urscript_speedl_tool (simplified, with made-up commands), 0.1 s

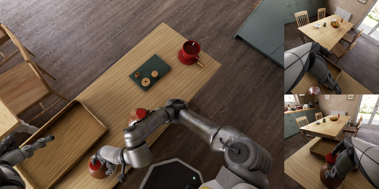R -159 842 -11, -33 82 -46, -82 -1 57, 34, tips 13 16 134, 15 86 136, 7 47 80, -11 43 71. L -291 504 63, 17 68 71, 95 -31 6, 104, tips 9 10 133, 25 -112 135, 7 -113 135, -11 -113 131. Camera 1135, 2 93 36, 100 -2 0

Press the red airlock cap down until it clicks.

right: speedl(in_tool([0.000, -0.008, -0.003, 0.00, 0.00, 0.00]), a=5)
right: rq_move(168)
right: set_thumb([0.000, 0.000, 0.000])
right: set_index([0.000, 0.000, 0.000])
right: set_middle([0.000, 0.000, 0.000])
right: set_ring([0.000, 0.000, 0.000])
left: speedl(in_tool([-0.003, 0.010, -0.004, 0.00, 0.00, 0.00]), a=5)
left: rq_move(0)
left: set_thumb([0.000, 0.000, 0.000])
left: set_index([0.000, 0.000, 0.000])
left: set_middle([0.000, 0.000, 0.000])
left: set_ring([0.000, 0.000, 0.000])
